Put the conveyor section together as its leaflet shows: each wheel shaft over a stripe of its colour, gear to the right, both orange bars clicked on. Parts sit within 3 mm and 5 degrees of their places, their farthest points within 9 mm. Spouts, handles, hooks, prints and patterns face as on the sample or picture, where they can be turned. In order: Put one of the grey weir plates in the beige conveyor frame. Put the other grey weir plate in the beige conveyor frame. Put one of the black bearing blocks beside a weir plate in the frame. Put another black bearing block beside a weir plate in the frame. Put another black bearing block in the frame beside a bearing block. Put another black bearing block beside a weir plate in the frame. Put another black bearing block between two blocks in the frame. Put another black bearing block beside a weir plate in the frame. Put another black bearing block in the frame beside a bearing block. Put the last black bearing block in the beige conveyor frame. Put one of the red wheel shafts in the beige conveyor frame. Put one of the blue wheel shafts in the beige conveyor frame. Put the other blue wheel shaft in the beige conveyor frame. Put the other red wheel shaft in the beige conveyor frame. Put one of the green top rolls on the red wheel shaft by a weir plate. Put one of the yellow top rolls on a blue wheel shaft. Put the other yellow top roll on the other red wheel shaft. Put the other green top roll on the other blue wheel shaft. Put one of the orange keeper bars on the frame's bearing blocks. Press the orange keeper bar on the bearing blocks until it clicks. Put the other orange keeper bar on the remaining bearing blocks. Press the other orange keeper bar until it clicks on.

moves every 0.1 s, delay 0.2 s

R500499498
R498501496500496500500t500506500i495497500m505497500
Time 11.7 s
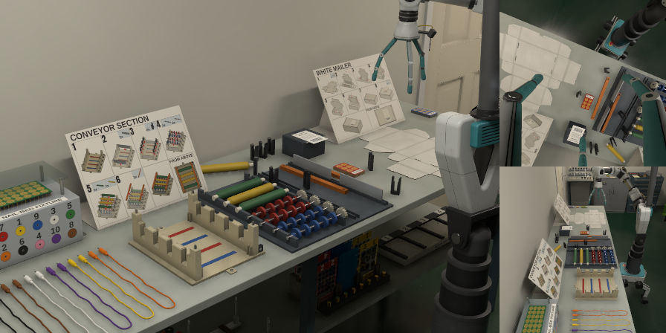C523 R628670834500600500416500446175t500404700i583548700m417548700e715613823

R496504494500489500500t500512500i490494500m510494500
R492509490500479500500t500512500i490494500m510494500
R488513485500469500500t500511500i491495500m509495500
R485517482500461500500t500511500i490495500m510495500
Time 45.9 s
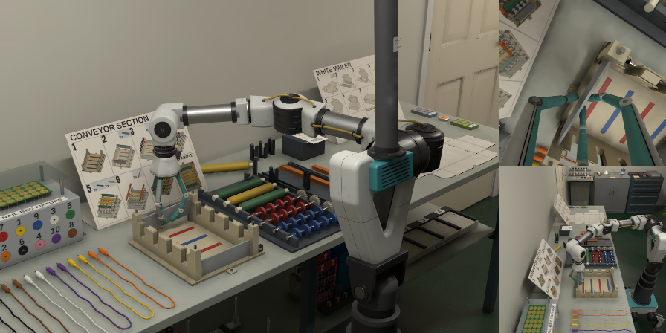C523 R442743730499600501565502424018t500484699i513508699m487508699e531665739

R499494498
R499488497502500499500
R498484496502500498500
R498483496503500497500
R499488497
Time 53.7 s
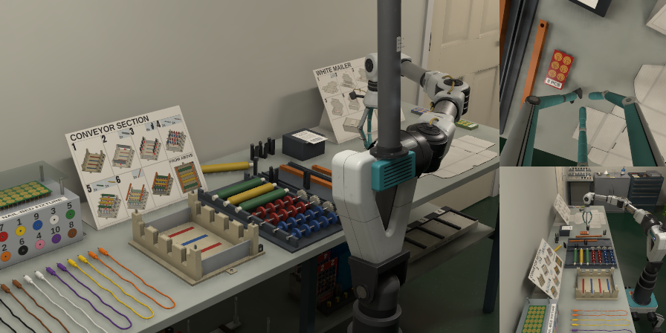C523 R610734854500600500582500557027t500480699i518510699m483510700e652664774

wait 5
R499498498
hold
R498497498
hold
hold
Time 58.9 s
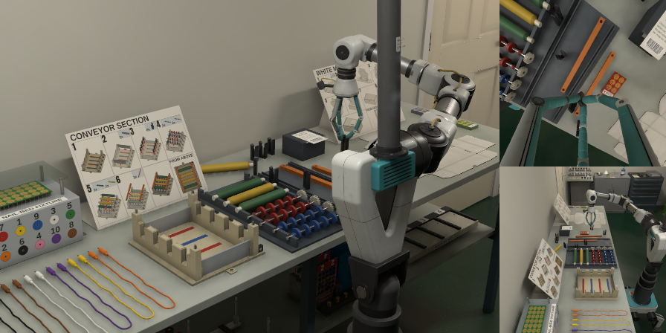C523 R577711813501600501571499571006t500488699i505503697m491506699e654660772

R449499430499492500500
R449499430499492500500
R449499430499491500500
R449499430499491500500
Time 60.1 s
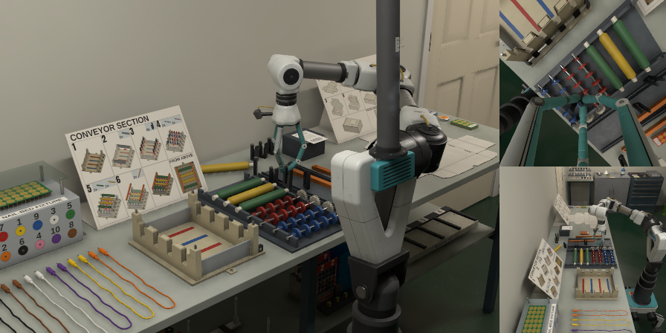C523 R526712746501600500548499588006t500488699i505503697m491506699e608654781

R449499430499492501500
R450500431500491501500
R454505436500492500500
R460512443500493501500e454463466
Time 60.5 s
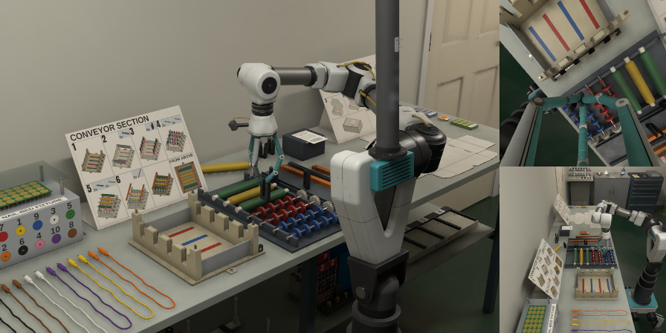C523 R509712724501600500539500592006t500488699i505503697m491506699e582652776

R472522460500495501500e473468475
R485526478
R495522491
R498513498
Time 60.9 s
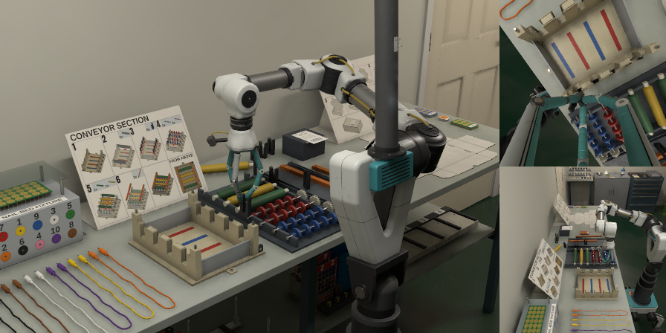C523 R496716707501600501532499595006t500488699i505503697m491506699e563644765

hold
hold
hold
hold
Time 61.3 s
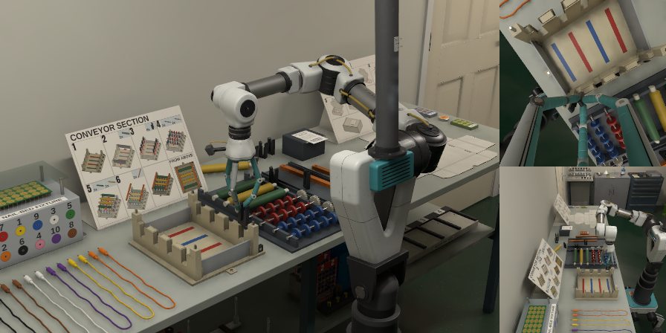C523 R495721706500600500531500595006t500488699i505503697m491506699e562644764

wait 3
R499500500498502498500
R499500501497505496500
R498501503495506495500
R498501503495507495500
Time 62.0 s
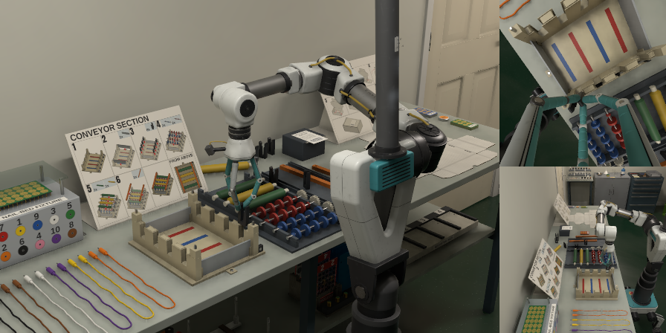C523 R495721706501600499532500595006t500488699i505503697m491506699e562645765

R498503502496506496500
R499506501497505497500
R500510500
R500514499
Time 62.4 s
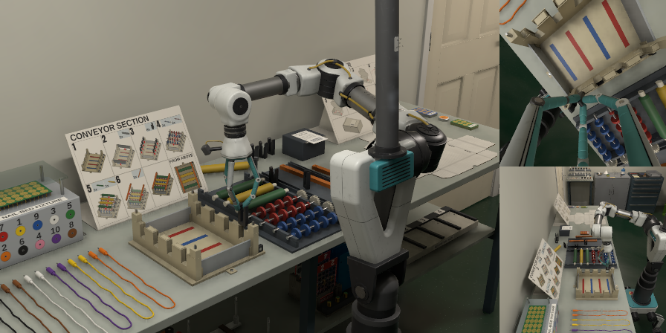C523 R495722707506600494539504592006t500488699i505503697m491506699e562647765

R500518499
R500522498
R500522498
R500520498
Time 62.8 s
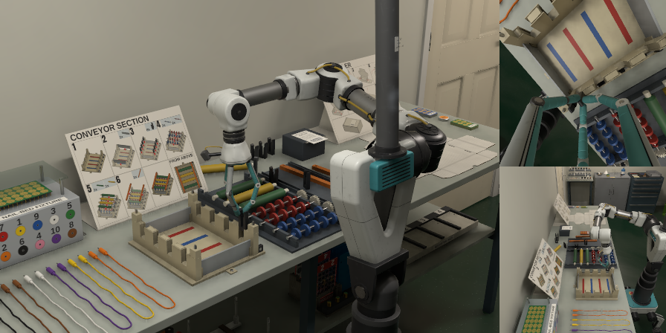C523 R495727707507599492541504591006t500488699i505503697m491506699e561650766

R500513499
hold
hold
hold
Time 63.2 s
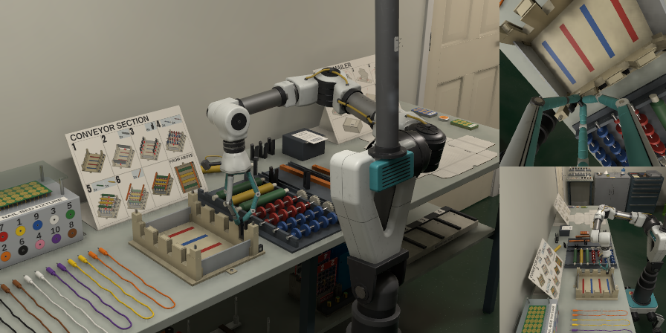C523 R495733707507599492541504591006t500488699i505503697m491506699e561654766

R500499498
hold
Rt500502499m502497499
Rt500499500m500499500
Ri501501500m499500500
Rt500498500i502501500m498501500
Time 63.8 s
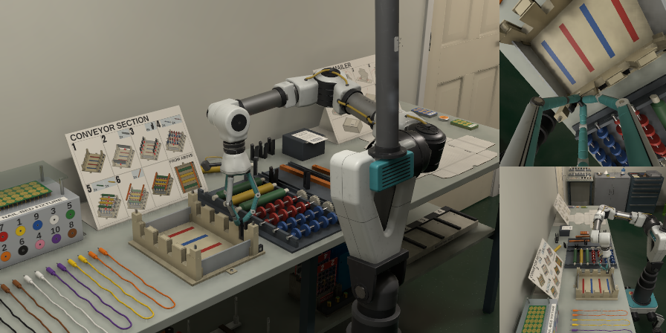C523 R495733707507599492541504591007t500487699i505503697m491507699e561654766

Rt500498500i503502500m498501500
Rt500497500i503502500m498501500
Ri503502500m497501500
Rt500498500i505503501m497501500
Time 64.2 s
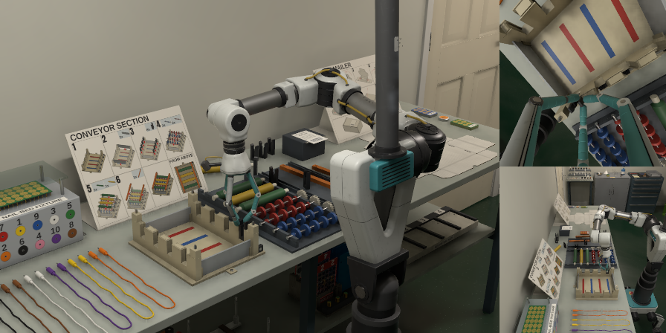C523 R495733707507599492541504591012t500485699i508504697m488508699e561654766

Ri506503501
Ri505503502
Rt500499500m499500500
Ri502501501
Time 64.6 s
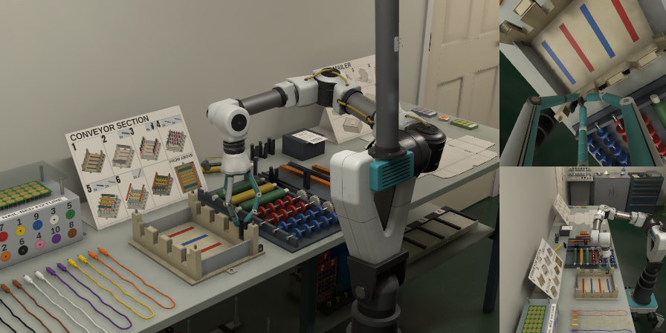C523 R495733707507599492541504591020t500483699i513507698m485509699e561654766

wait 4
R500500499
hold
hold
R500488499t500498500i501501500m498501500
R500476499
R500467499i501501500
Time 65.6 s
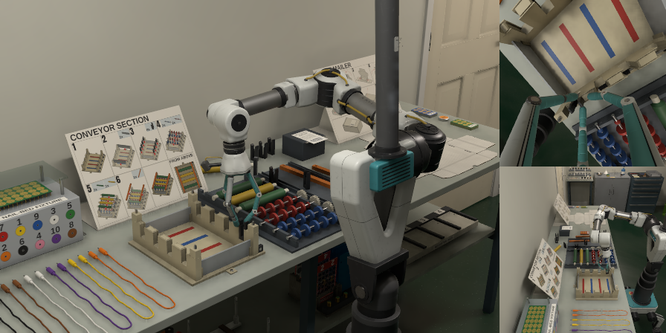C523 R495733707507599492541504591023t500482699i516509699m485509699e561654766

R500467499
R500475499
hold
hold
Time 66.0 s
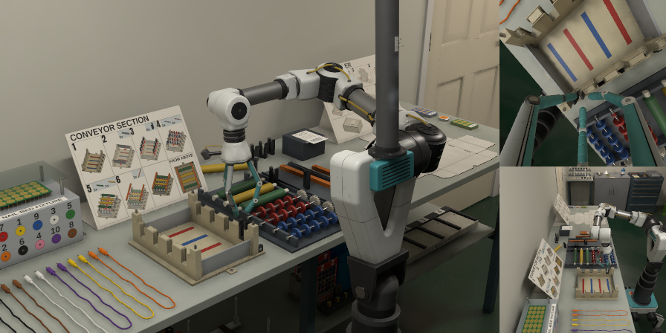C523 R495724707507599492541504591027t500480699i517510699m483510699e561650766

hold
hold
R500499498
B496501500
B483503501
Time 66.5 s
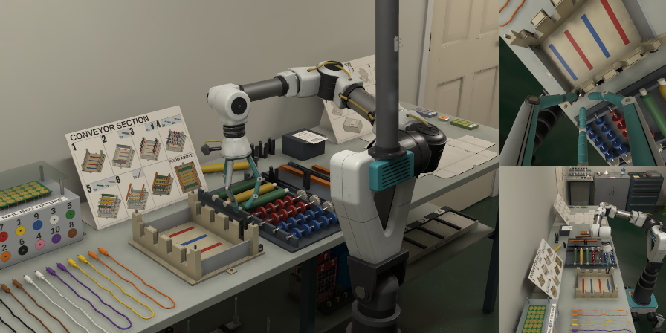C523 R495722708507599492541504591027t500480699i517510699m483510699e562649766

B468505502
B458507503
B458507503
B466505502
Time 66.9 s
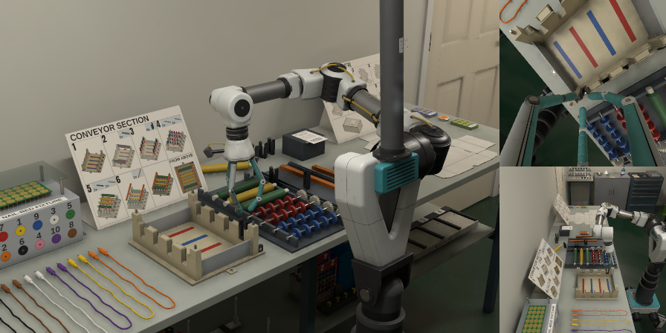C523 R499722702507599492541505591027t500480699i517510699m483510699e565649759

B482502501
hold
hold
hold
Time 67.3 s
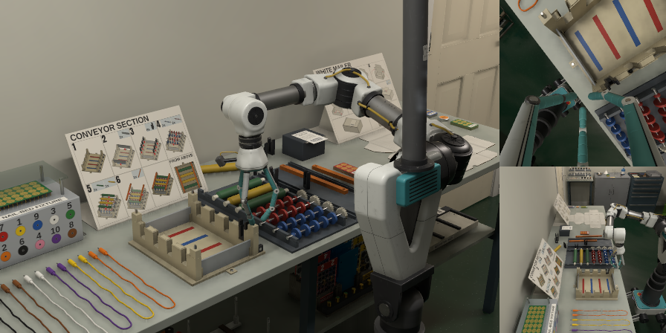C523 R506722687507600493540504592027t500480699i517510699m483510699e572649747

hold
hold
hold
hold
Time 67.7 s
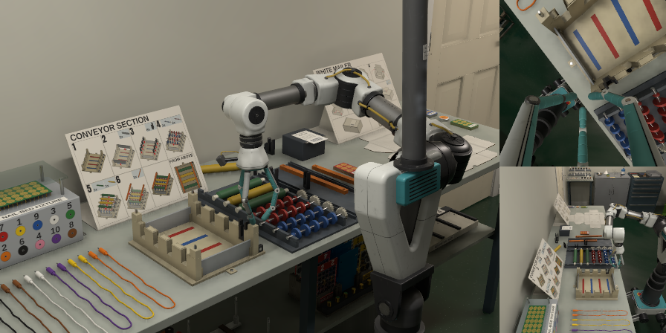C523 R506722689507599492540504591027t500480699i517510699m483510699e572649748

hold
R510499508500499500500
R520499519501497500500
R535499534501495501500
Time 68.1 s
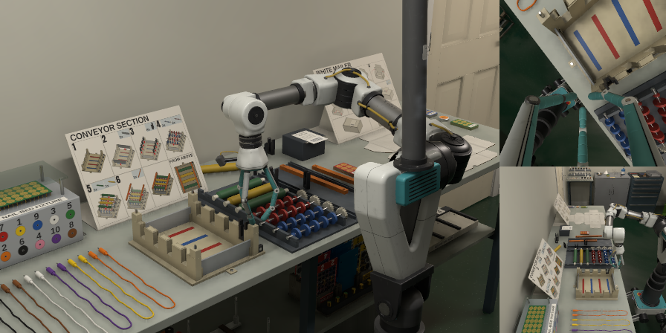C523 R506722689507599492540504592027t500480699i517510699m483510699e572649748

R546499544501494501500
R553499552501493501500
R556499555501492501500e574505528
R557499555501492501500
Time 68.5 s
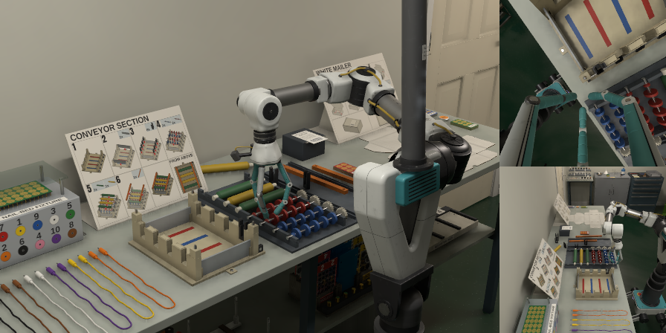C523 R517722700506600494535504594027t500480699i517510699m483510699e583650754

R557499555501492500500
R557499555501492500500
R557499556502492500500e579509507
R557499555502492500500
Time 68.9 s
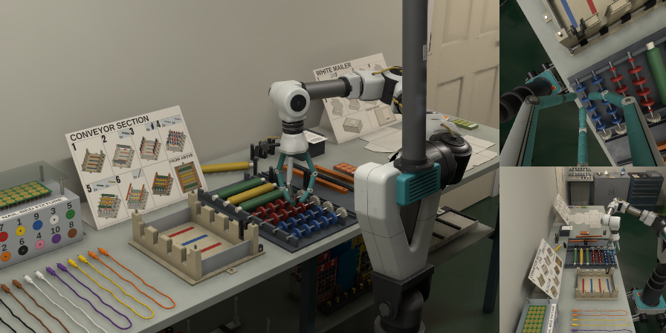C523 R536722719505600495526504596027t500480699i517510699m483510699e608652762

R557499555502492500500
R557499555501492501500
R557499556501492501500
R557499556501493501500e570513483
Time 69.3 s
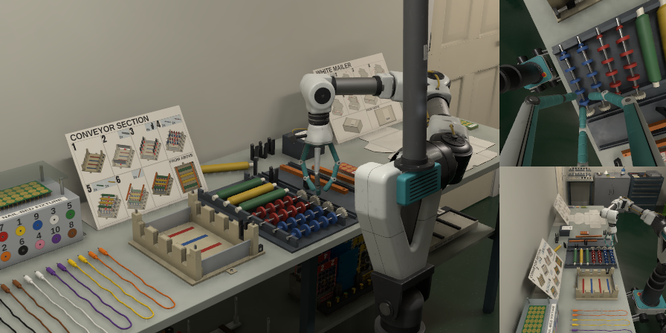C523 R555722737504600497518503598027t500480699i517510699m483510699e634655763

R557499556501493500500e565510480
R557499556501492500500
R557499556501492501500
R558499556502492501500
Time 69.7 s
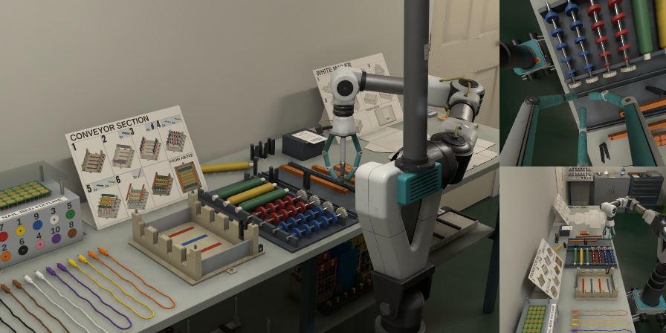C523 R574722756503600497509502600027t500480699i517510699m483510699e657660758

R558499556502492501500
R558499555502492501500
R557499555501492500500
R557498555501492500500
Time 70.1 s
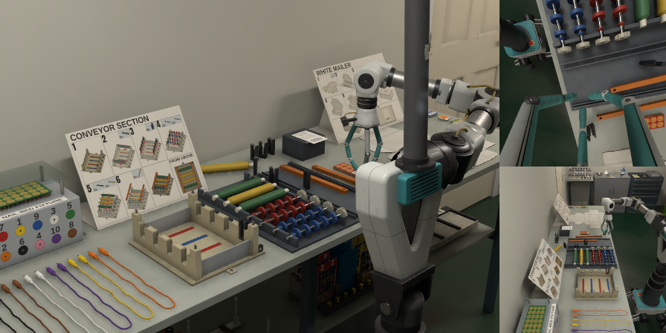C523 R593722775501600499500501600027t500480699i517510699m483510699e674664750

R555500554501493501500
R547512545501494501500
R536524533502495500500
R522533520
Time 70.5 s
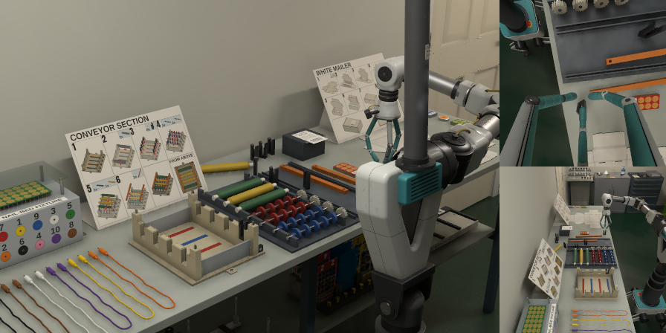C523 R611722793500600499492501600027t500480699i517510699m483510699e683666745

R511533510
R504523503
hold
hold
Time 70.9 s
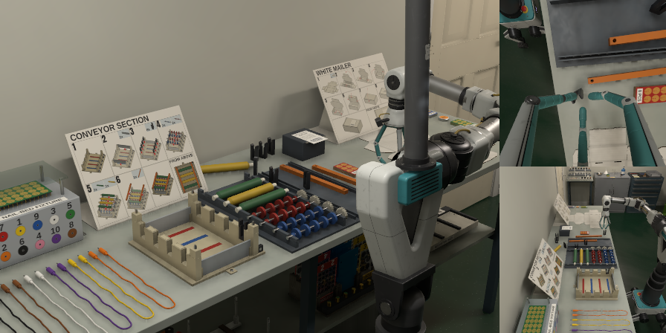C523 R619733800500600500488500599027t500480699i517510699m483510699e686668742

hold
hold
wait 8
R498505499500501501500
R498512499499501501500
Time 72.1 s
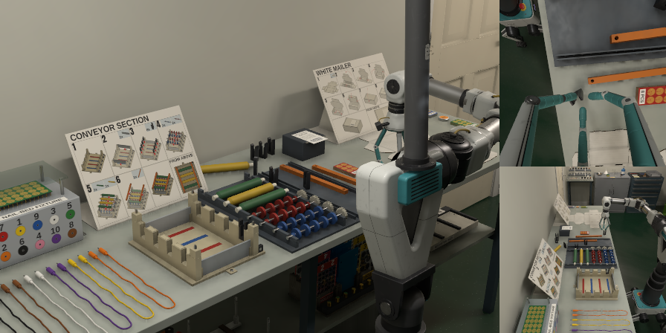C523 R619735801500600500488500599027t500480699i517510699m483510699e686669742

R498518498
R499518498
R499513498
hold
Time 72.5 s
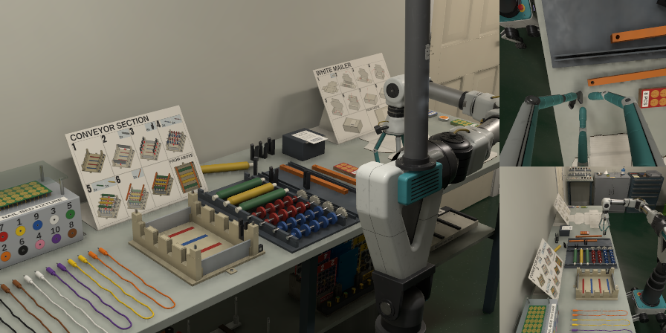C523 R618739800500600499489501599027t500480699i517510699m483510699e686669742

hold
R500499499
Rt500502500i498499500m502499500
Rt500507500i493496500m507496500
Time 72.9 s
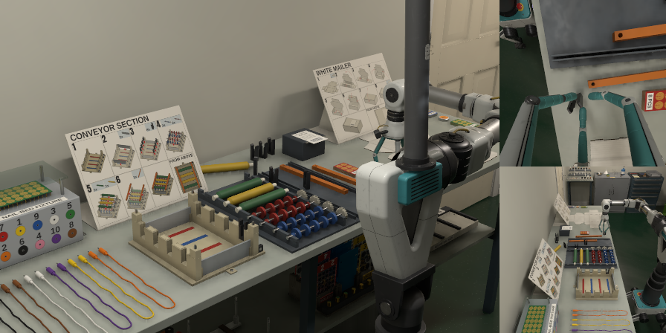C523 R618742800499600499489501599027t500480699i517510699m483510699e686670742

Rt500511500i491495500m509494500
Rt500502500i496498499m504498499
Rt500503499i494497498m505497498
Rt500505499i494497498m507495498
Rt500507499m505496499
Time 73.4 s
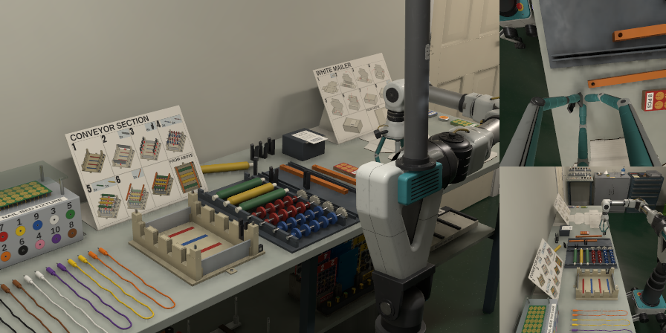C523 R618742801499600499489501599011t500487699i509505699m489507700e686670742

hold
Rt500504498i499499500m504494498
hold
hold
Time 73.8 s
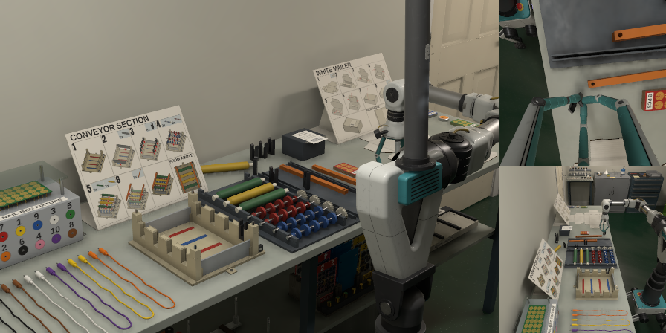C523 R618742801499600499489501599005t500489699i504503697m491508699e686670742

hold
hold
hold
R500485498t500504499m503493498
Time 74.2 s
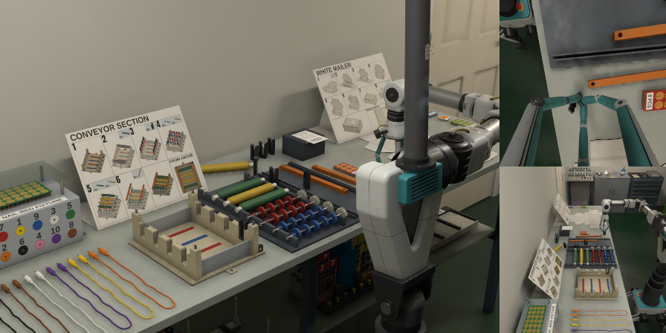C523 R618742801499600499489501599005t500488699i504502697m491507699e686670742

R500470498
R500450498
R498436497
R490429491500501500500
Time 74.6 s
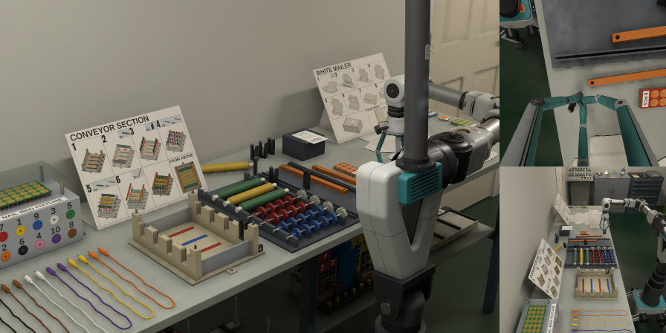C523 R618736801499600499489500599005t500488699i503502697m490506699e686669742

R479432482500502500500
R463451469500503499500
R450472458500504499500
R441489451500504499500
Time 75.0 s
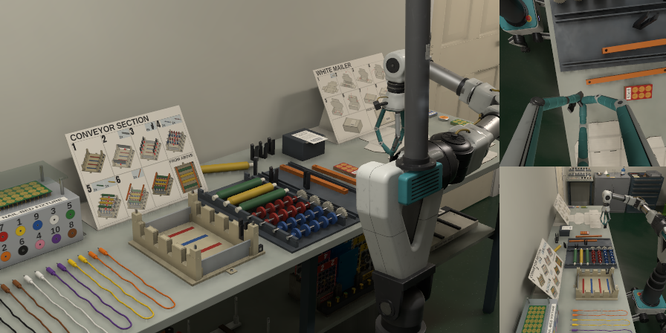C523 R614715798499600500490500600005t500488699i503502697m490506699e683667744

R438496448500505500500
R437498447500505500500
R436498446499505500500
R436499446499505500500
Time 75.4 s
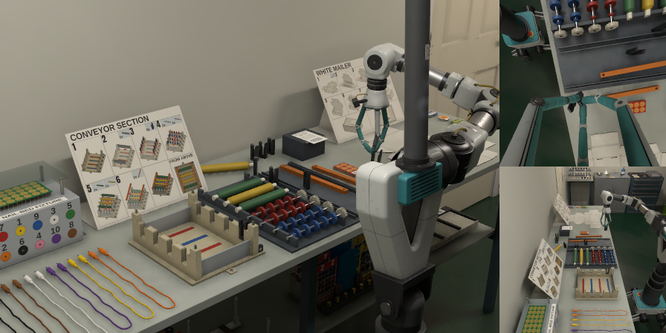C523 R595711783500600500495500600005t500488699i503502697m490506699e675664750

R436499446499505501500e459475517
R437498446500505501500e455471515
R437497446500505501500e451471513
R437498446500505500500
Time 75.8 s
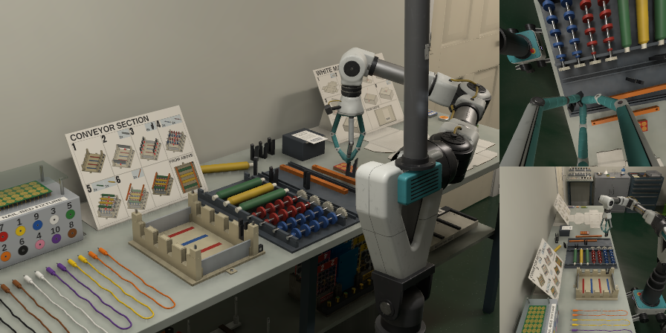C523 R574711766500600500501500600005t500488699i503502697m490506699e661662757

R436499448499505500500
R437498447499505501500
R437498446500505501500
R437498446500505501500e432489500
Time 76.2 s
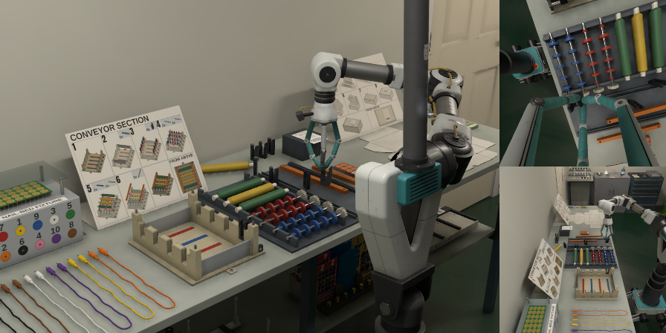C523 R553711750500600500507500600005t500488699i503502697m490506699e642653762

R436499446500505501500e429488495
R436499447500505501500e428489490
R437499447500505501500e428489485
R437498447500505501500
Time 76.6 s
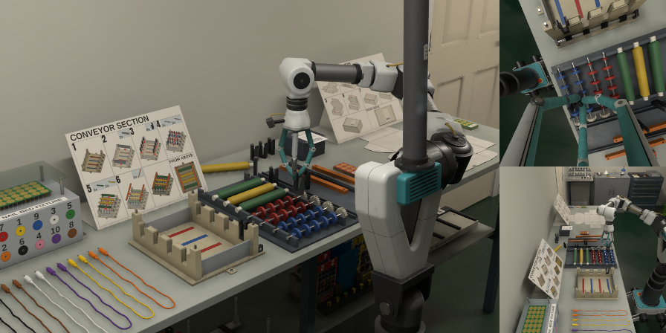C523 R532710733500600500512500599005t500488699i503502697m490506699e618649763

R437498446500505500500
R436498446500505501500
R436499446500505501500
R437499447500505501500
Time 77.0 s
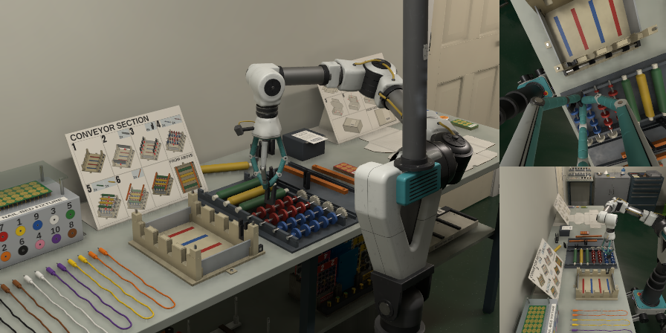C523 R511710716500600500518500598005t500488699i503502697m490506699e593645757

R437499447500505501500e438497457
R437499447500505501500
R437498447500505501500
R437499446500505501500
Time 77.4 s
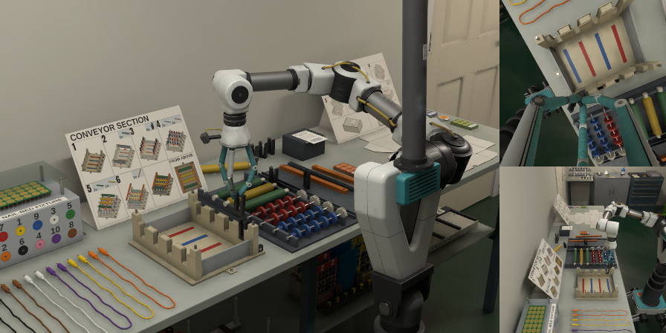C523 R489710700500600500524500597005t500488699i503502697m490506699e570644744

R438500447500505501500
R443505451500504501500
R451512458500504501500
R467521471
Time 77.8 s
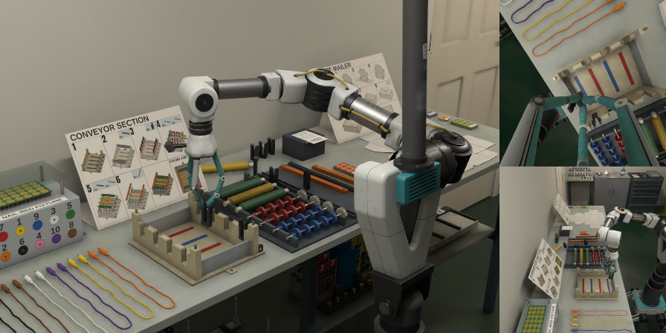C523 R468710683501600499529500596005t500488699i503502697m490506699e550644726

R481526484
R493521493
R498512498
hold
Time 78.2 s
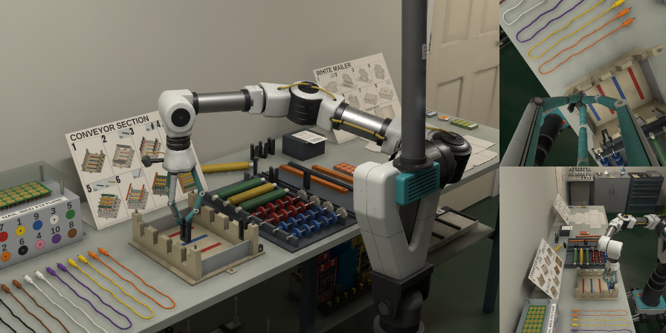C523 R457717674501600499532500595005t500488699i503502697m490506699e539648711

hold
hold
hold
hold
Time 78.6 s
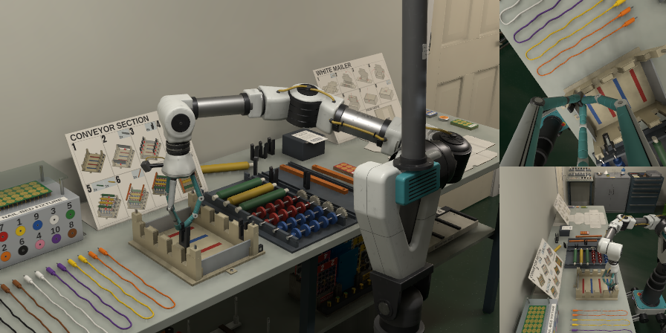C523 R457719674500600499532501595005t500488699i503502697m490506699e539650711

hold
hold
hold
hold
R502499500
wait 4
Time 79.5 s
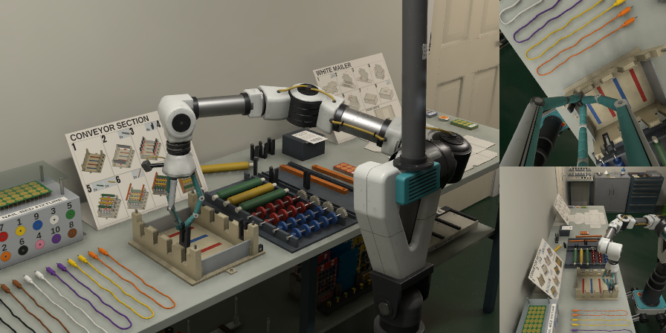C523 R457719674500600499532501595005t500488699i503502697m490506699e539650711

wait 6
R500502499499501498500
R500504500498503496500
R499506500497505494500
R499507500497505494500
R499507500498504495500
